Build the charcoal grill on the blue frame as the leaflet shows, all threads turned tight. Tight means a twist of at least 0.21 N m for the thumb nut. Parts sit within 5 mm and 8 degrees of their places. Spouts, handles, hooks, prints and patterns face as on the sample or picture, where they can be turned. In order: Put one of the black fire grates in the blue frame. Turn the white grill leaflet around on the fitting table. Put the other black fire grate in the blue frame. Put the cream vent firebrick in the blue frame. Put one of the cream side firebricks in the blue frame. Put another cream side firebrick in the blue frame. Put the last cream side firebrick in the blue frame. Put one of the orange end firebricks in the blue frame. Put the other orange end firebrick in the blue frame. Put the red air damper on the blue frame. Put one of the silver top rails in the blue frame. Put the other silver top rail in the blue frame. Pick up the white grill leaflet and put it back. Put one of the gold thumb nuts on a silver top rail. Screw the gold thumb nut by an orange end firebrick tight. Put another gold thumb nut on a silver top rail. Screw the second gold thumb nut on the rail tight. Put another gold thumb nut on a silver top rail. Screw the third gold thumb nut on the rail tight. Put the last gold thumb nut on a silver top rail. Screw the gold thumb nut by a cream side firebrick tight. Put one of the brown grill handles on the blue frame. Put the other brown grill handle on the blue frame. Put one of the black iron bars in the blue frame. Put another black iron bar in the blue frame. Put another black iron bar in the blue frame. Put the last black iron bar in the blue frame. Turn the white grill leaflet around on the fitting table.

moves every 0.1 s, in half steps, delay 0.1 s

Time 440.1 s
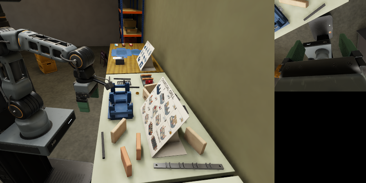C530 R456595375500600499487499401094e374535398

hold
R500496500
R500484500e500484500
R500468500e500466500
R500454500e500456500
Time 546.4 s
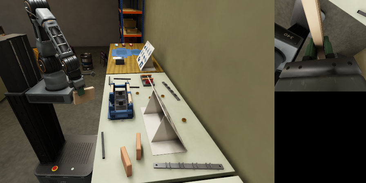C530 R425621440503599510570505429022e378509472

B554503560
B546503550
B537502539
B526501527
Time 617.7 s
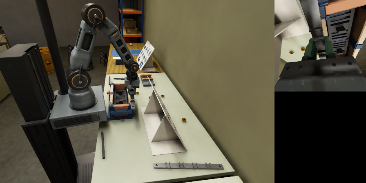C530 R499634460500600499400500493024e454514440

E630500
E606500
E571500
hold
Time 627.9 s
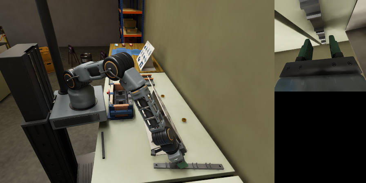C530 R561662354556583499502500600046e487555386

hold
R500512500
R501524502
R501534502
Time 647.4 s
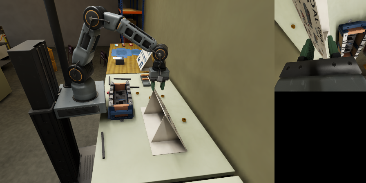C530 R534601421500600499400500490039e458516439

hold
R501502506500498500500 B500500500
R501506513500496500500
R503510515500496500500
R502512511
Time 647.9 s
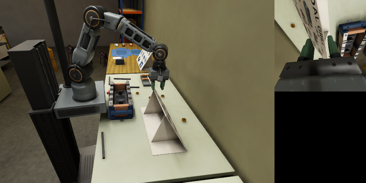C530 R534602422500600499401500489039e458516439

R501508506500498500500
R500504502
hold
hold
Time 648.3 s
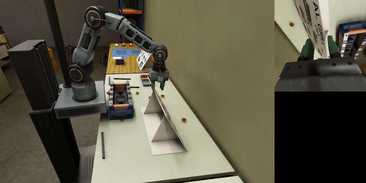C530 R535604424500600499401500487039e459517440

R498510498
R498522498
R498534498
R498542500502502502500
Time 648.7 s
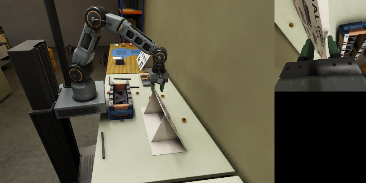C530 R534607423500600499401500487039e460517439

R498542500
R500536500500500500500
R500528500
R500520500
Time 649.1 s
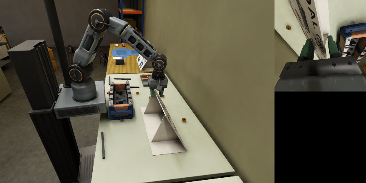C530 R534615423499600500401499488039e463519439

hold
R500504500
hold
R500500500500500500461
hold
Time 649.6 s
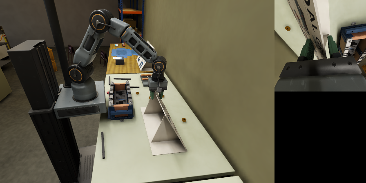C530 R534617423499600500401499488039e465520438

hold
hold
hold
hold
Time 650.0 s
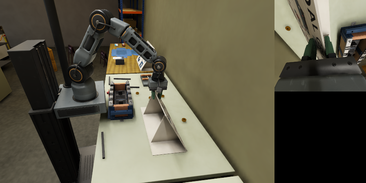C530 R534617423500600500401500487025e464520438

hold
hold
R506502501500500510500
R518496504499500512500
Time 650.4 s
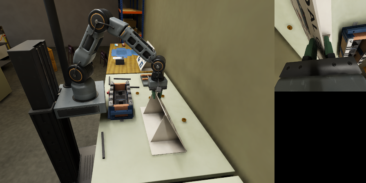C530 R535616423502600500401502488023e464519438

R536490506
R547486509
R554486508
R555490508
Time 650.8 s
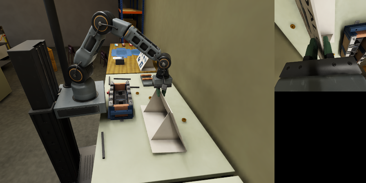C530 R542613424500600500401500488018e468522438

R557492509498500508500
R557496509
R557500509
R557502509
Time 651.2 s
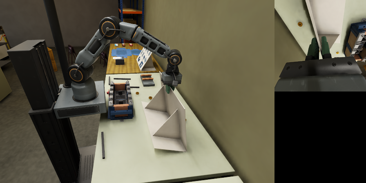C530 R554609426500600499401500488011e476528439

R555504508
R550506507
R536498506
R520486502
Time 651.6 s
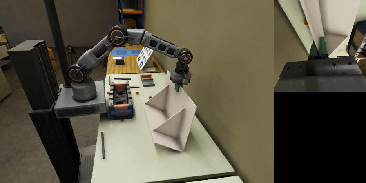C530 R566608427497600499401497488003e485537439

R508468502
R504458501
R514466503
R522488503
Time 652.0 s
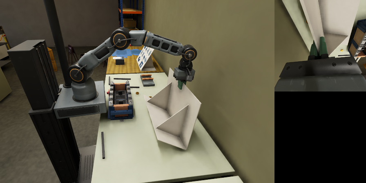C530 R568603428497600499401497488003e486539439

R524510503500502500500
R518524502
R510526502
R502526500
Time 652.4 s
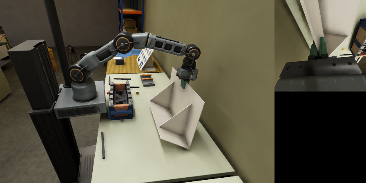C530 R572603428497600499401497489003e490544439

R498520500
R498516500
R498508500
hold
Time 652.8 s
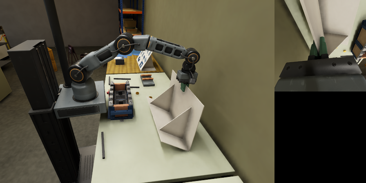C530 R573608428498600499401497489003e491545439

hold
R500498500
hold
R500498500500500500500
hold
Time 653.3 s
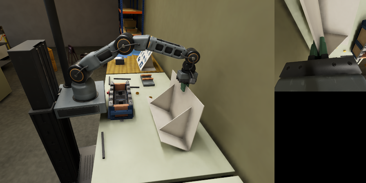C530 R573608428497600499401497489003e491545439

R500500500500500500535
hold
hold
hold
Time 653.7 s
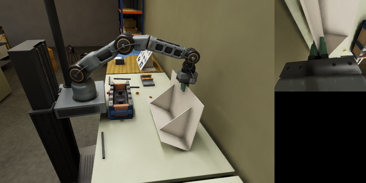C530 R573608428498600499401498489003e491545439

hold
hold
hold
hold
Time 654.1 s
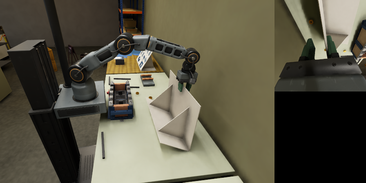C530 R573608428498600499401497489038e491545439

hold
R488504499
R474508498500500498500
R458508495
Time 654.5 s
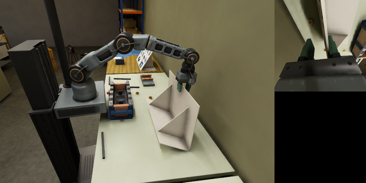C530 R572609428498600499401497489038e490544439

R446508494
R438510492
R436512492
R438516492
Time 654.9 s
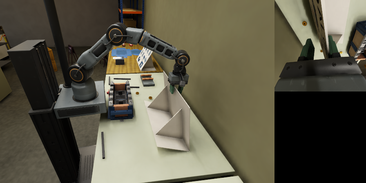C530 R560611427499600499401499488038e482534439

R440520493500500500500
R440522493
R444522493
R456520496
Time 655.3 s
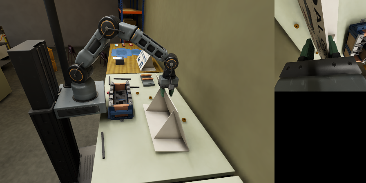C530 R547615425499600499401499488038e474526439

R468516497
R476510497
R478506497
R486502499
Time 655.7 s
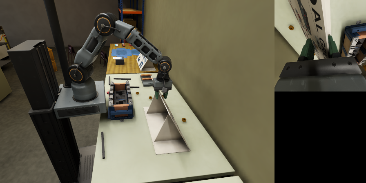C530 R540618424499600500401499488038e470523438

hold
hold
R500486500
R500468500500500500514
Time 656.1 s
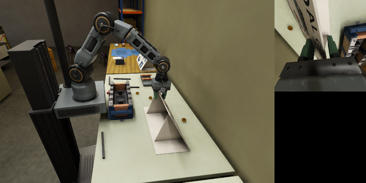C530 R539618424499600499401499488038e468522438

R500446500
R502436502500498500500
R507440514500494500500
R516452530500488500500
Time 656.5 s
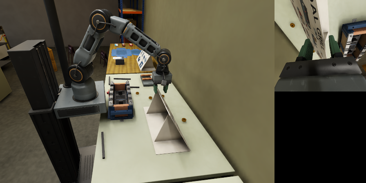C530 R539607425499600499401499487049e464520439

R523474552500480500500
R532490569500474500500
R536506586500468500500
R539518597502466500500
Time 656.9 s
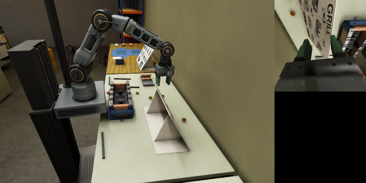C530 R544601435499600499403499475052e465520443

R538526603502464500500
R536530603500464500500
R532534602500464498500
R530536601500464498500
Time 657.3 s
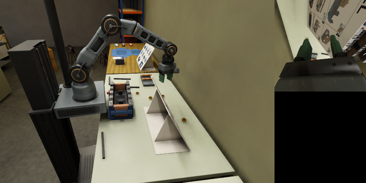C530 R553607459499600499415498448052e473525450

R528540601502466500500
R526544600502468500500
R523550598500468498500
R520554595500468498500
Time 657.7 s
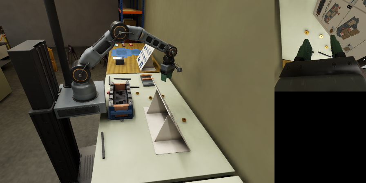C530 R559616480499600499431499428052e481534460

R517564590500470498500
R514572585502474500500
R511578576502476500500
R509584568500478498500
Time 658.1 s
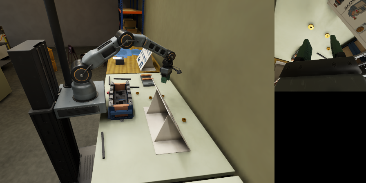C530 R562630499499600499447499415052e487546470

R506592555500482498500
R505596542500488500500
R504594530502492500500
R502588519502494498500
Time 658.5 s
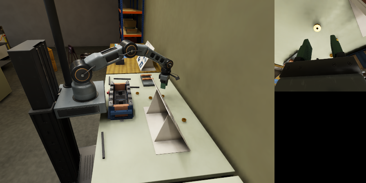C530 R563650510499600499458498409052e492562478

R502568511500496498500
R501548504
R502532502
R500524500
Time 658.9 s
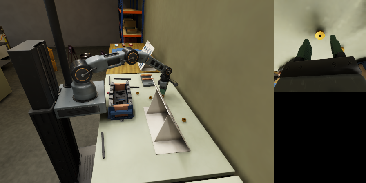C530 R563663512500600499460499408052e494573480

R500512500
R500504500
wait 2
R500510500500498500500
R500520498
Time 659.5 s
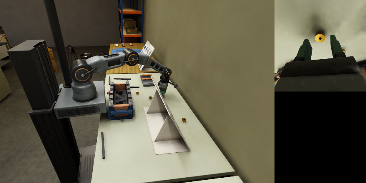C530 R563666512500600499460499408052e495576480

R500530498
R500532500
R500526500
R500518500
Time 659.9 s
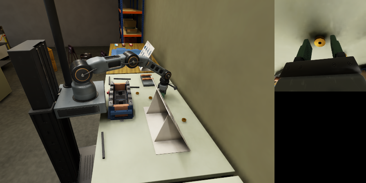C530 R563671512500600499461499408052e495580481

R502510500
hold
hold
R498498500500500500460
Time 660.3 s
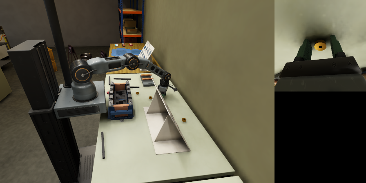C530 R563674512500600499461499408052e495583481

R498500500500500500460
R500500500500500500460
R500500500500500500460
R500500500500500500460
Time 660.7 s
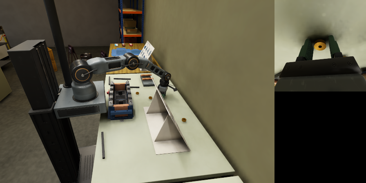C530 R563674512500600499461499408040e495583481

R500500500
hold
hold
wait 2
R500486500
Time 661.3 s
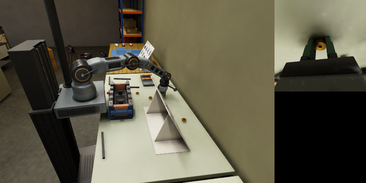C530 R563674512500600499461499408029e495583481

R500466498
R498440498
R497420495500498500500
R495404495500496500500
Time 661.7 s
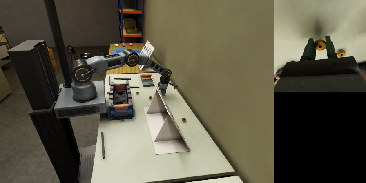C530 R563667512500600499461499408029e495577480

R492394492500496500500
R487392487500494502500
R484392482500490502500
R479396477500488502500
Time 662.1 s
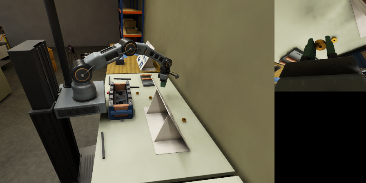C530 R561643510500600499465499406029e491559478

R473398473500486500500
R467404466500482500500
R462408461500478500500
R455418453500474502500
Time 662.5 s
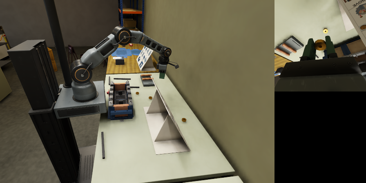C530 R555622504501600500476500403029e483542473

R448428447500470502500
R443440444500468500500
R441450442500466500500
R440462439500466502500
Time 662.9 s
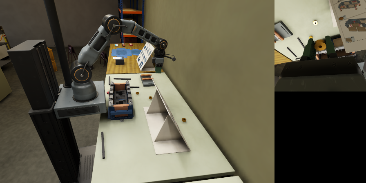C530 R544607493501600500498500400029e471526465

R438472437500466502500
R437480434500464500500
R433488432498462500500
R433496432498462500500
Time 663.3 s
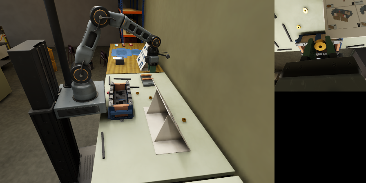C530 R531601479501600500524500403029e457516457

R433502432500462502500
R433508432500460502500
R433516432500462500500
R435528434500462500500
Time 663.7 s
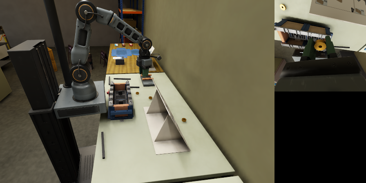C530 R516602465500600500551500414029e444511451

R437540436498464500500
R445552444498468500500
R453560454500474500500
R465568465500480502500
